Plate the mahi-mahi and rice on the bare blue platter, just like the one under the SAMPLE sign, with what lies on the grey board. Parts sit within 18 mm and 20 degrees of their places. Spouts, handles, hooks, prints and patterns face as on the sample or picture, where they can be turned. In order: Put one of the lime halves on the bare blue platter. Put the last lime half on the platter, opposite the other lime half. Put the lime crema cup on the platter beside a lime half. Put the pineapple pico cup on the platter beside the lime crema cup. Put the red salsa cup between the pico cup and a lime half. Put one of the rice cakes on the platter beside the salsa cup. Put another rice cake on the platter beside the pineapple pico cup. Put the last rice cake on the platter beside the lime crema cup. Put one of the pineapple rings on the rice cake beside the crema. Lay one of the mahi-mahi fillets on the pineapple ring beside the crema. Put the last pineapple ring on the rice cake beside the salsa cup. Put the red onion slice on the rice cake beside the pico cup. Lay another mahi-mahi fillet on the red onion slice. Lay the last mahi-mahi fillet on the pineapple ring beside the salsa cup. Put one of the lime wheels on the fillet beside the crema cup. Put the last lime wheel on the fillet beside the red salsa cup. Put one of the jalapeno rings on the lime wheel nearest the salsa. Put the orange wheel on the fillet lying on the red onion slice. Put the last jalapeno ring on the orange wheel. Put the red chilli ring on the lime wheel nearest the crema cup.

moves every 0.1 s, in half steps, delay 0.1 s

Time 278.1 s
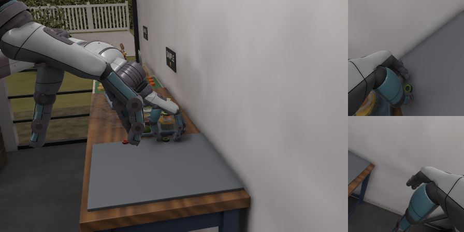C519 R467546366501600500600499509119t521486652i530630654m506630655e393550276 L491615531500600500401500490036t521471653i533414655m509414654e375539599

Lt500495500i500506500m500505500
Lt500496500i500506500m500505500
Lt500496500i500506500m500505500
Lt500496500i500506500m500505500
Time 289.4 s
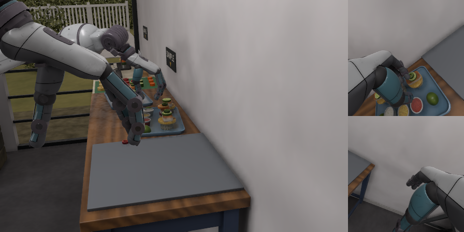C519 R467547366501600500600499509119t521486652i530630654m506630655e393550276 L471587566501600500400501490037t521471653i533414655m509414655e340544608

L446500412
L446504412500500500500
L449516415
L451534419
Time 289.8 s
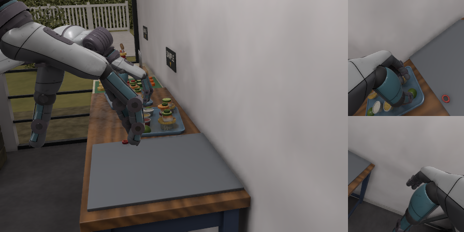C519 R467546366501600500600499509119t521486652i530630654m506630655e393550276 L460588547501600501400501490037t521471653i533414655m509414655e338545608

Re502500500 L458552431e506498499
L468570450
L481572467
L488570482
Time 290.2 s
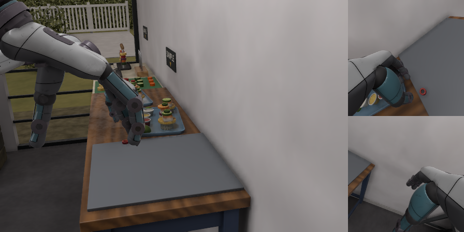C519 R467547366501600500600499509119t521486652i530630654m506630655e393550276 L452599534501600501400501490037t521471653i533414655m509414655e339546608

L494554493
L498540498
L500524500
L500510500
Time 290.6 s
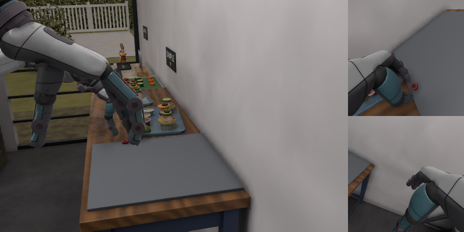C519 R467546366501600500600499509119t521486652i530630654m506630655e393550276 L451610532500600500400500490037t521471653i533414655m509414655e340548608

hold
hold
L508500488
L514500479
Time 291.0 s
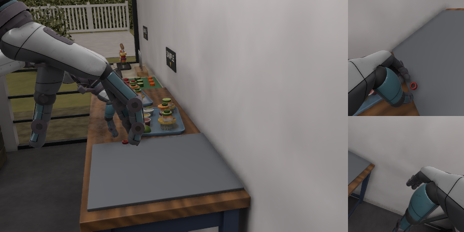C519 R467546366501600500600499509119t521486652i530630654m506630655e393550276 L451611532501600500400501490037t521471653i533414655m509414655e340548608

L513500483
hold
hold
hold
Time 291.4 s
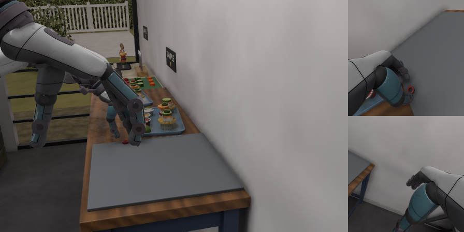C519 R467547366501600500600499509119t521486652i530630654m506630655e393550276 L453611529500600500400500490037t521471653i533414655m509414655e344547608

hold
L502502500
L502506500
L500508500
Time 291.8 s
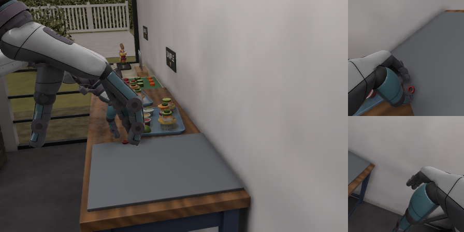C519 R467546366501600500600499509119t521486652i530630654m506630655e393550276 L453611529501600500400501490037t521471653i533414655m509414655e344547608

L500510500
L500510500
L502510500
L502508500
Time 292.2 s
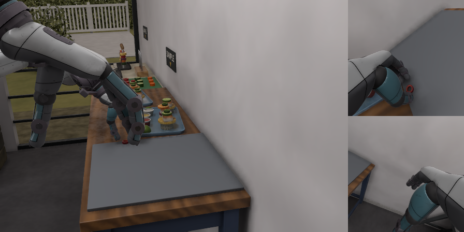C519 R467546366501600500600499509119t521486652i530630654m506630655e393550276 L453613529500600500400500490037t521471653i533414655m509414655e344547608

L500508500
L500510500
L500510500
L500510500
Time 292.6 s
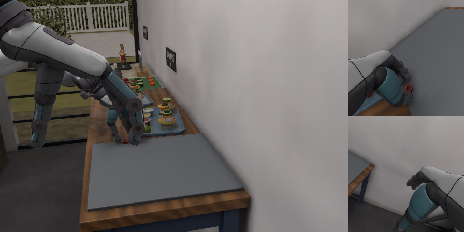C519 R467546366501600500600499509119t521486652i530630654m506630655e393550276 L453615529500600500400500490037t521471653i533414655m509414655e345548608

Re500498500 L500508500e502494500
hold
L500500500
Lt501500500
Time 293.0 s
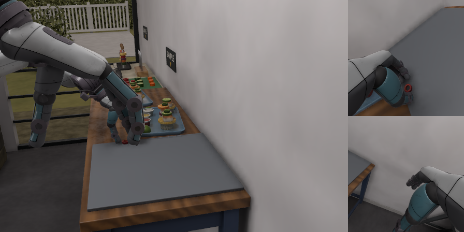C519 R467546366501600500600499509119t521486652i530630654m506630655e393550276 L453616529501600500400501490037t521471653i533414655m509414655e345547608

hold
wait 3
Lt500496500i500504500m500504500
Lt500495500i500506500m500505500
Lt500495500i500506500m500506500
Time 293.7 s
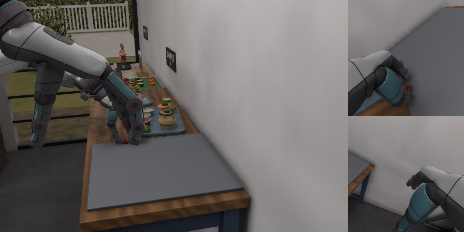C519 R467546366501600500600499509119t521486652i530630654m506630655e393550276 L453616529500600500400500490035t522470653i533414655m509415655e345547608

Lt500495500i500506500m500506500
Lt500496500i500506500m500506500
Lt500495500i500506500m500506500
Lt500495500i500506500m500506500
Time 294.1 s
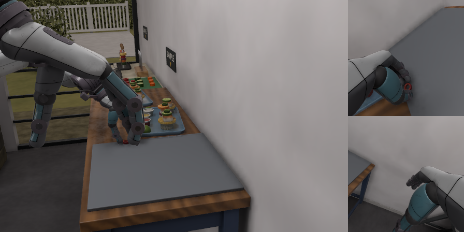C519 R467546366501600500600499509119t521486652i530630654m506630655e393550276 L453616529500600500400500490021t522464653i533423655m509423655e345547608

Lt499500500i500501500m500506500
Lt500497499i500502499m500501499
Lt500495499i500502499
L498498500
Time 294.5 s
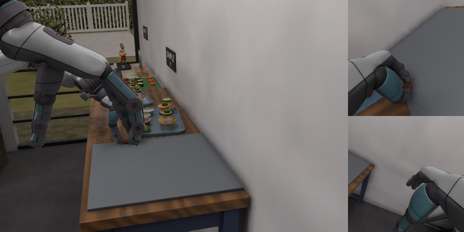C519 R467546366501600500600499509119t521486652i530630654m506630655e393550276 L453616529500600500400500490017t522463654i534426655m509427655e345547608

L500490500t500496499m500501499
L500480500
L500468500
L500462500
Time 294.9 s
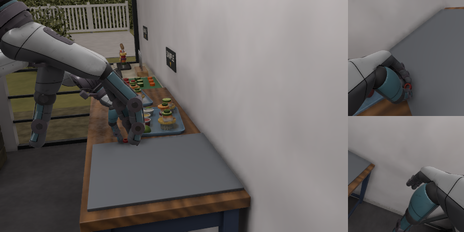C519 R467546366501600500600499509119t521486652i530630654m506630655e393550276 L453614529500600500400500490016t521462653i534426655m509426654e345547608

L500462500
L500472500
L500486500
hold
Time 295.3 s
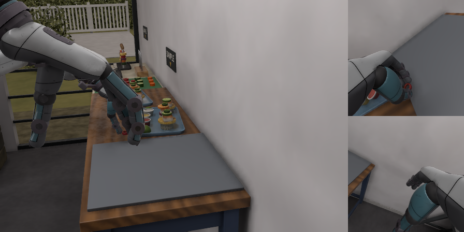C519 R467546366501600500600499509119t521486652i530630654m506630655e393550276 L453606529501600500400501490016t521462653i534426655m509426654e344546608

hold
L502486502
L503470503
L504454509
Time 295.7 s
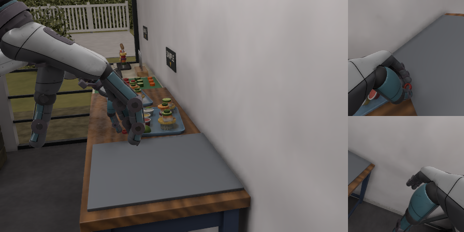C519 R467547366501600500600499509119t521486652i530630654m506630655e393550276 L453605529501600500400501490016t522462653i534426655m509426654e344545608

L506444519
L517438539
L526440562
L535456583
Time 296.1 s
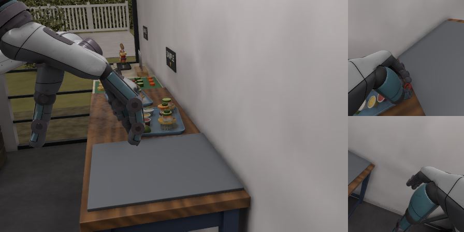C519 R467546366501600500600499509119t521486652i530630654m506630655e393550276 L455593534501600500400501490016t522462653i534426655m509426654e342544608

L539474592
L540490598
L540498600
L542502599
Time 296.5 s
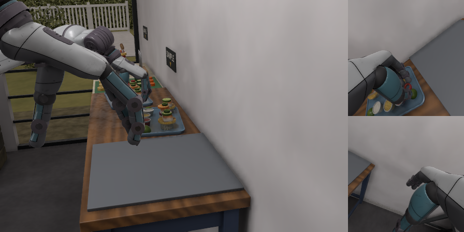C519 R467546366501600500600499509119t521486652i530630654m506630655e393550276 L463587552500600500400500491016t521462653i534426655m509426654e338545608

L542500599
L542500599
L540500600
L540500600t501496499i499503499e516492497
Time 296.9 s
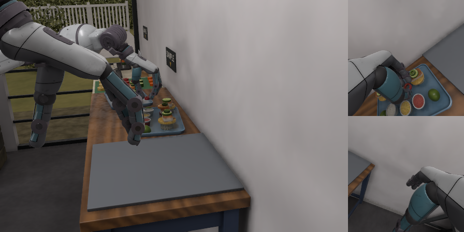C519 R467546366501600500600499509119t521486652i530630654m506630655e393550276 L472587574500600500400500490016t522462653i534426655m509426654e338546608

L540502600e520490496
L542500597e523486495
L539506596e530492497
L539508592
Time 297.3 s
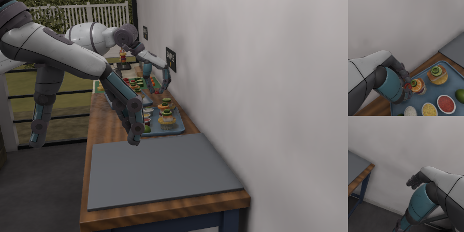C519 R467547366501600500600499509119t521486652i530630654m506630655e393550276 L480587595500600500400500490015t522462653i534426655m509426654e342544608

L533518583
L526526562
L517534539
L508532517
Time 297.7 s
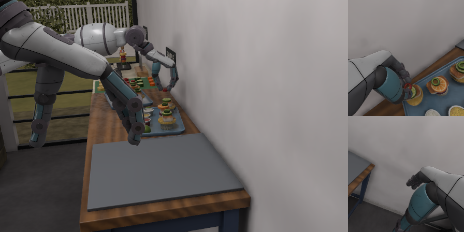C519 R467546366501600500600499509119t521486652i530630654m506630655e393550276 L487590612500600500400500490015t522462653i534426655m509426654e348544607

L501524504
L500512500500500500500
hold
hold
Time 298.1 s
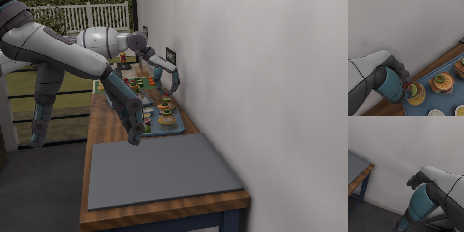C519 R467546366501600500600499509119t521486652i530630654m506630655e393550276 L488596615500600500400500490015t522462653i534426655m509426654e349545607

hold
L498508498
L498516498
L500518500
L502512500t501497499i500502499m500501500
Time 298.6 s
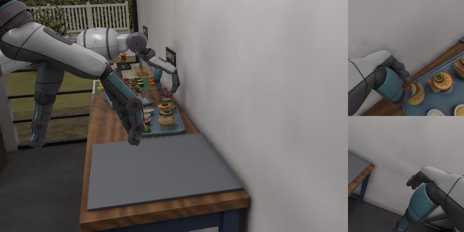C519 R467546366501600500600499509119t521486652i530630654m506630655e393550276 L488597615500600500400500490015t522462653i534426655m509426654e349545607

L500508500t500499500i500501500
Lt500501500i500499500m500499500
L500502500
Lt500501500i500499500m500498500
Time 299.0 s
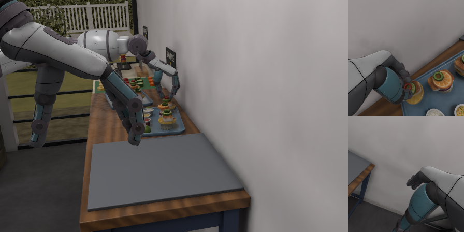C519 R467547366501600500600499509119t521486652i530630654m506630655e393550276 L488599615500600500400500490017t522463653i534426655m509426654e349546607

Lt500501500i500499500
Lt500503500i500497500m500497500
Lt500506500i500492500m500492500
L500496500t500502500i500496500m500496500
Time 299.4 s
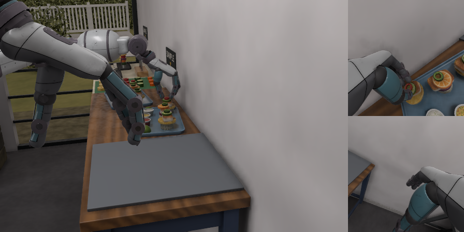C519 R467546366501600500600499509119t521486652i530630654m506630655e393550276 L488599615500600500400500490020t522464653i534424655m509424654e349546607

L500488500t500503500i500495500m500495500
L500476500t500505500i500494500m500494500
L500462500t500509500i500491500m500491500
L500446500t500511500i500490500m500490500e502484498
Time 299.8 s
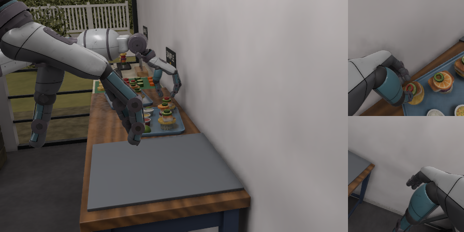C519 R467546366501600500600499509119t521486652i530630654m506630655e393550276 L488597615500600500400500490033t521469653i534416655m510416654e349545607

L500432498t500511500i500489500m500489500e502480498
L495420497t500511500i500489500m500489500e500482498
L487414499t500511500i500489500m500489500e498482498
L479416498t500511500i500489500m499489500e490486500
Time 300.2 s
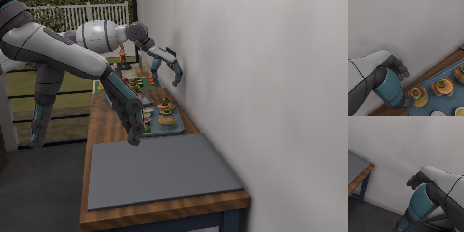C519 R467547366501600500600499509119t521486652i530630654m506630655e393550276 L488583614501600500400500490060t521483653i534403655m510402654e349542607

L470432494t500507500
L465454491t500503500
L465474491m500499500
L474490493
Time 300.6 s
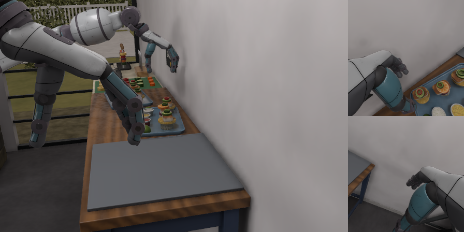C519 R467546366501600500600499509119t521486652i530630654m506630655e393550276 L482569613501600500400501490080t521493654i534392655m509392654e346540607

L487498497
L498500500500500500500
hold
hold
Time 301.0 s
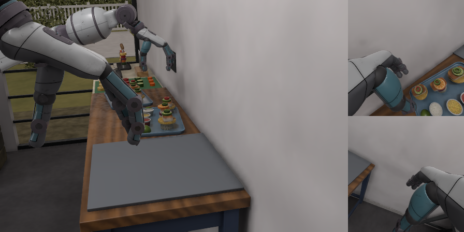C519 R467546366501600500600499509119t521486652i530630654m506630655e393550276 L478567612501600500400501490081t521493654i534392655m509392654e343541608

hold
hold
hold
hold
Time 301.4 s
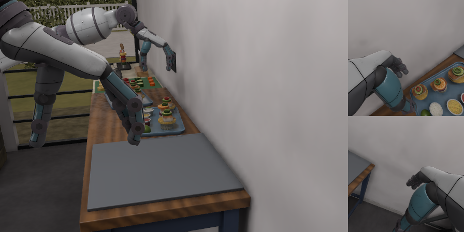C519 R467546366501600500600499509119t521486652i530630654m506630655e393550276 L479567612501600500400501490081t521493654i534392655m509392654e343541608

hold
hold
hold
hold
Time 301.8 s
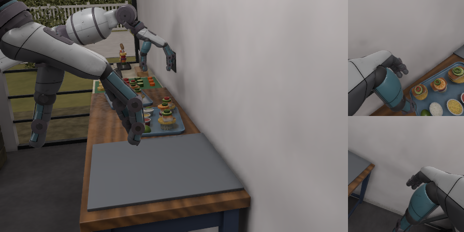C519 R467546366501600500600499509119t521486652i530630654m506630655e393550276 L479567612501600500400501490081t521493654i534392655m509392654e343541608

done
